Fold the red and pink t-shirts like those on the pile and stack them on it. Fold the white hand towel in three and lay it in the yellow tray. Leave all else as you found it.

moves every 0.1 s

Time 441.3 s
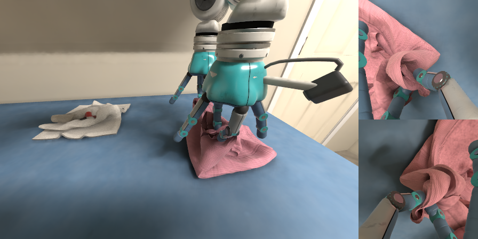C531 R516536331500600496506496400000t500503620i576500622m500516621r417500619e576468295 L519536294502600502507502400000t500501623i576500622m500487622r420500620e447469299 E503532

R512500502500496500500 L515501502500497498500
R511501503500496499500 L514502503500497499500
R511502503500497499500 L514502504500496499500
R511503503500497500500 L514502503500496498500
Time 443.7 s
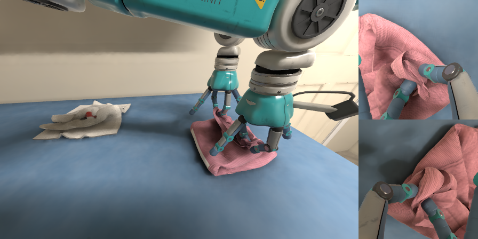C531 R531546336501600496519496402020t500484622i588500615m500518621r411500614e585473294 L538546299510599504520502402019t500515623i588500615m500484621r412500616e463478293 E503532

Rt500477502i508500494m500518504 Lt500522501i510500492m500479503
Rt500490500i507500494m500509501 Lt500510500m500490501r492500493
Rt500496500m500503500r497500497 Lm500497500r497500497
Rr498500498 Lt500499500
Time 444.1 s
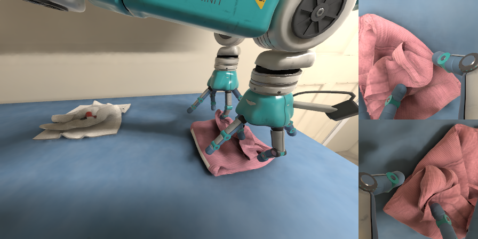C531 R531546336501600496519496402047t500470623i595500609m500530623r405500610e585473294 L538546299510599504520502402048t500531623i595500609m500469623r404500609e463478293 E503532

Rm500499500 Lt500499500m500501500
Rr497500498
hold
Rr498500498
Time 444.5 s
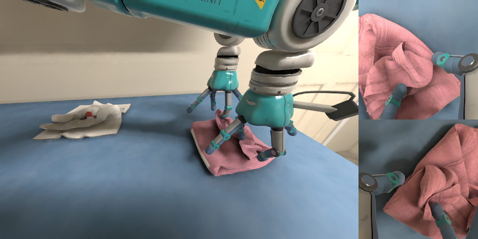C531 R531546336501600496519496402046t500470623i596500608m500530623r404500609e585473294 L538546299510599504520502402046t500530623i596500608m500470623r404500608e463478293 E503532

hold
hold
R500498499502500495500 L500498500500500496500
R501496499503500490500 L501497500501501492500
